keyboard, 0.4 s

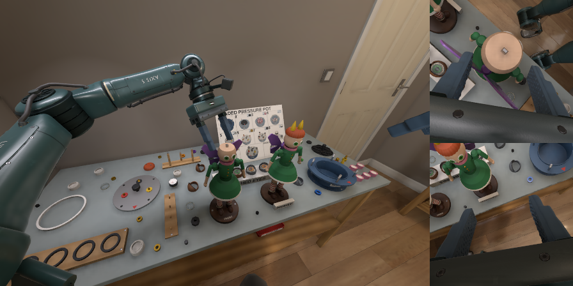R 381 124 243, -7 80 59, 99 0 13, 65. L 17 222 356, 38 86 -35, -68 1 -73, 67. Base. Camera 1286, 0 54 84, 100 0 0

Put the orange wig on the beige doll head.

L> a75 r17 w7 q12
